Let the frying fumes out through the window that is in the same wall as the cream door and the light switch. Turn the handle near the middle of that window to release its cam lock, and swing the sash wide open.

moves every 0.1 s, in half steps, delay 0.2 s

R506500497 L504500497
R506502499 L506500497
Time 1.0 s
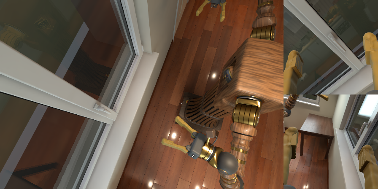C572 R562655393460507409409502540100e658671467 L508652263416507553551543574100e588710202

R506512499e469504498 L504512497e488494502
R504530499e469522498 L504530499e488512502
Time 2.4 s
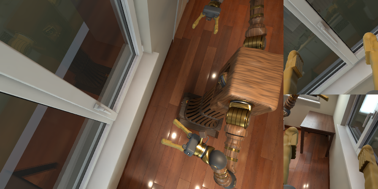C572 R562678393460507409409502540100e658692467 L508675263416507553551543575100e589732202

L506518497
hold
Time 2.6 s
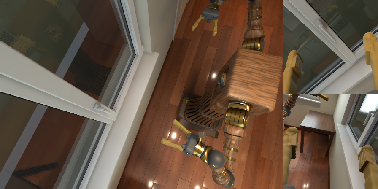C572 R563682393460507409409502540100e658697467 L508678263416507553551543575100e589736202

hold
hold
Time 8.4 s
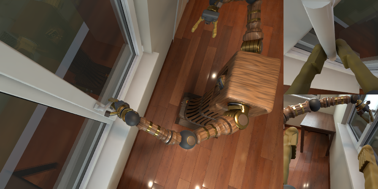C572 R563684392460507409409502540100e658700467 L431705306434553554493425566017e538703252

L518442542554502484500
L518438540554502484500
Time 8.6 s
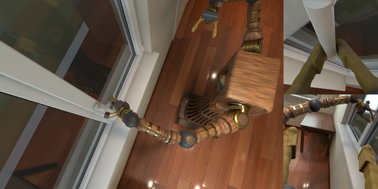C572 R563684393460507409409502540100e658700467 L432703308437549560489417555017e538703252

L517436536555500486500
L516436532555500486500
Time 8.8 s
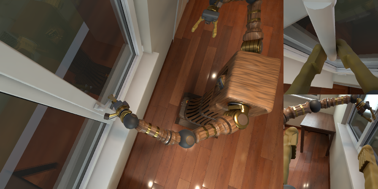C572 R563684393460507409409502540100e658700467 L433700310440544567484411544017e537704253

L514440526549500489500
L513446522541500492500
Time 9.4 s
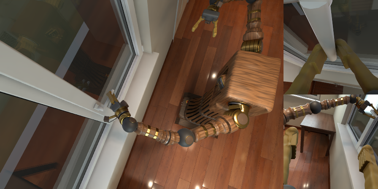C572 R563684393460507409409502540100e658700467 L434692313443527578472405512017e536706253

L623484483499476504500e544506409
L647484482501474504500
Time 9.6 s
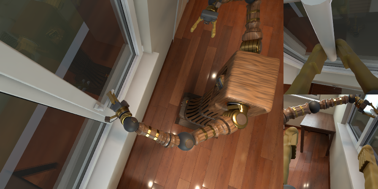C572 R561684393460507409409503540100e657700467 L434692313441525576473404511017e538707248

L658484487502472502500
L660486492502470502500
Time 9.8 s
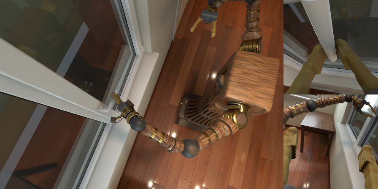C572 R562684393460507409409503540100e658700467 L441692311435526571473404510017e543707238

L663486500504468501500
L667486508504468501500
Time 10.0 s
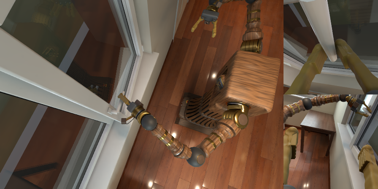C572 R562684393460507409408502540100e658700467 L452692309429526566473404509016e550707229

L657486513505470503500
L640486519505474503500
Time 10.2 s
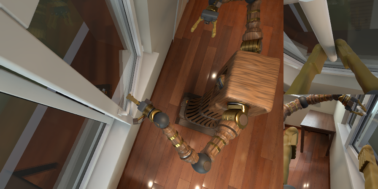C572 R562684393460507409408502540100e658700467 L463692308423527559472404507016e556708222

L612486521505478503500
L584486521505484503500
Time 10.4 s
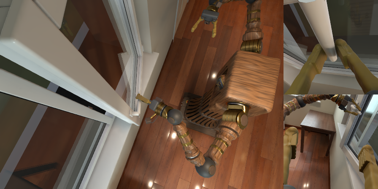C572 R562684393460507409408502540100e658700467 L476692308418527551471404504016e560708219

L557486518504490501500
hold
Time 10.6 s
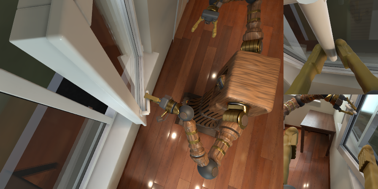C572 R563684393460507409408502540100e658700467 L485692308415526546471404502016e561707218

hold
hold
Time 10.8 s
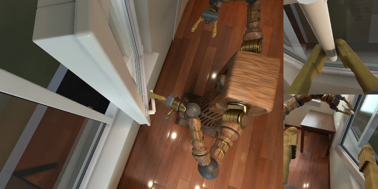C572 R562684393460507409409502540100e658700467 L490692309413526542471404501016e561706218

hold
L508486511503500504526
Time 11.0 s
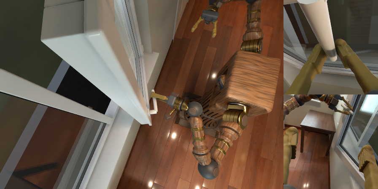C572 R562684393460507409409502540100e658700467 L492692309413526541471404500016e561706218

L510486511
L511488507502500502500
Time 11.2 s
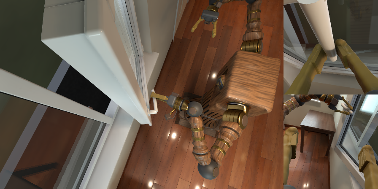C572 R562684393460507409409502540100e658700467 L492692309413526541471404500016e561706218

L521490491
L537488477
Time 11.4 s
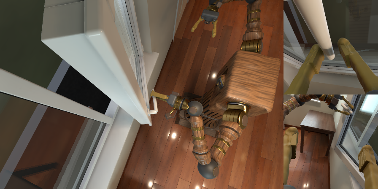C572 R562684393460507409409502540100e658700467 L492690311413525542472404500034e561705219

L559482458500502500500
L574478437498504500500
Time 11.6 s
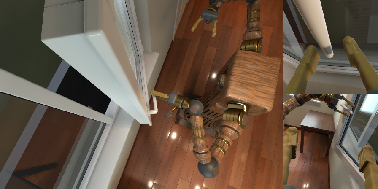C572 R562684394460507409409502540100e658700467 L493690311413525542472404500042e561705219

L570480408496508501500
L558486379494512503500
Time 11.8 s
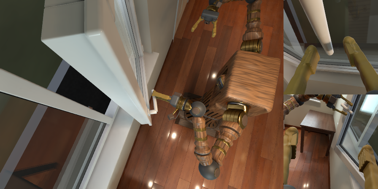C572 R562684393460507409409502540100e658700467 L496689309413525542473404500042e563706217

L540494363492514503500
L523496358492516503500
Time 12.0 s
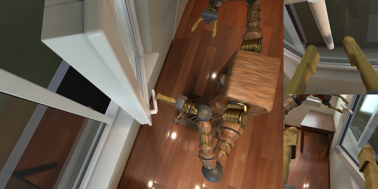C572 R562684394460507409409502540100e658700467 L502688303413525543473404501042e567709213

L494496366492516503500
L461492378492516503500
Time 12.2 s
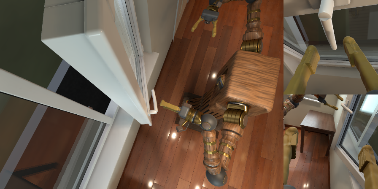C572 R562684393460507409409502540100e658700467 L505687293415525545474404504042e574716207

L425490395492516503500
L397490409492516503500
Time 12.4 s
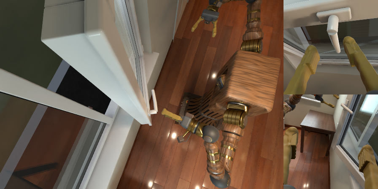C572 R563684393460507409409502540100e658700467 L506687283416526549474404507042e580724204

L378488422490516503500
L371488431490514503500
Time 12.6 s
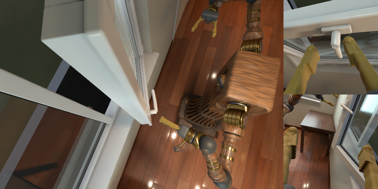C572 R563684393460507409409502540100e658700467 L501687274418526552475404510042e582727203

L368486453489516506500
L370484479489520506500
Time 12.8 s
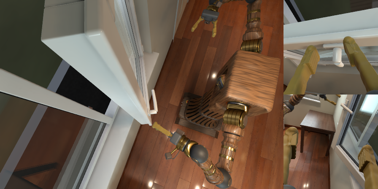C572 R562684393460507409409502540100e658700467 L492686268421527555476404513042e581726204

L373484515485526508500e397412575
L382482540485528508500e387412592
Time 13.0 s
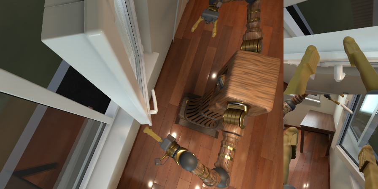C572 R562684393460507409409502541100e658700467 L482685263423528558477404517042e577722205

L404484551487524506500
L430488548489520506500
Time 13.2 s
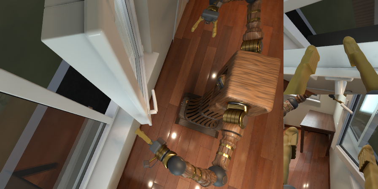C572 R562684393460507409409502541100e658700467 L472684262427529562480404521042e572716209

L462492531
L484496518
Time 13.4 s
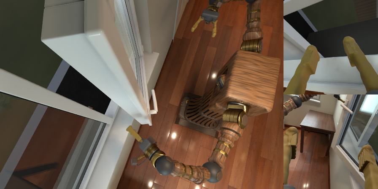C572 R562684393460507409409502541100e658700467 L463683265431531566483405527042e565710214

hold
hold
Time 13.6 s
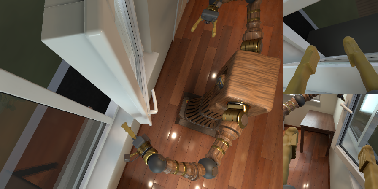C572 R562684394460507409409502541100e658700467 L458682268434532568486406530042e560707218

hold
hold
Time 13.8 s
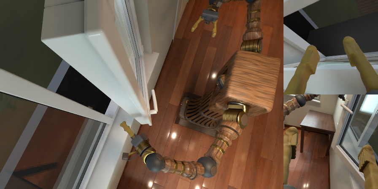C572 R562684393460507409409502540100e658700467 L457682269434532568486406530042e560707219

hold
hold
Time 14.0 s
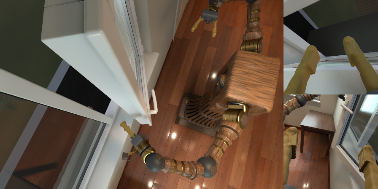C572 R562684393460507409409502540100e658700467 L457682269434532568486406531042e560707219

L508496499
L510494497
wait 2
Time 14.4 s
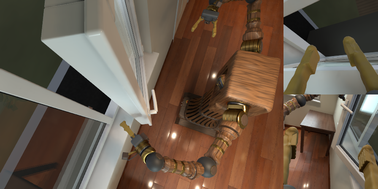C572 R562684393460507409409502540100e658700467 L457682269434532568486406531042e559707219

L508498499
hold
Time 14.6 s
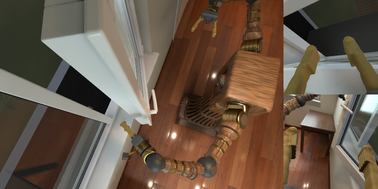C572 R562684393460507409409502540100e658700467 L458682269434532568486406530042e560707219

hold
hold
hold
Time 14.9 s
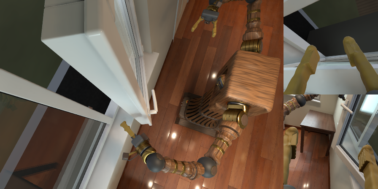C572 R562684393460507409409502540100e658700467 L458682269434532568486406530042e560707219

R506502499 L506502499
R506508499e471502498 L506510499e474502528
R506518499e471510498 L506518499e474510528
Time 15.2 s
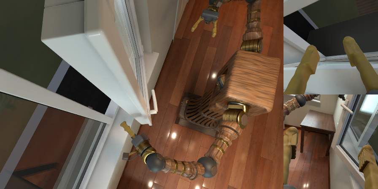C572 R562684393460507409409502540100e658700467 L458682269434532568486406530042e560707219

R504528499e471522498 L506528499e474522530
R504536499e471530498 L504536499e474528528
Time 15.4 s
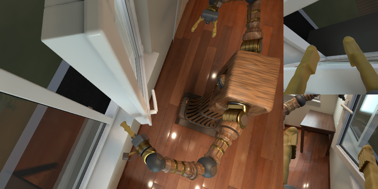C572 R563684393460507409409502540100e658700467 L458682269434532568486406530042e560707219

R504546499e471538498 L506546499e476536528
R504554499e471546498 L506556499e475546526
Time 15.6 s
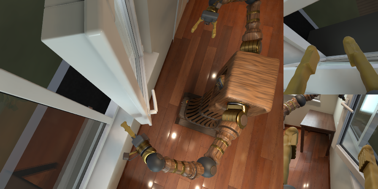C572 R563686393460507409409502540100e658702467 L458684269434532568486406530042e560709219

R504564497e472552500 L506564499e477554523
R506566497e472554500 L506566499e477554523
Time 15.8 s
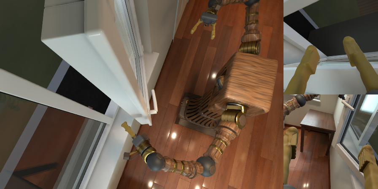C572 R563690393460507409409502540100e658706467 L458688269434532568486406531042e560713219

R506566497e472554500 L504566501e477552523
R506564499e474552500 L506562501e477552523
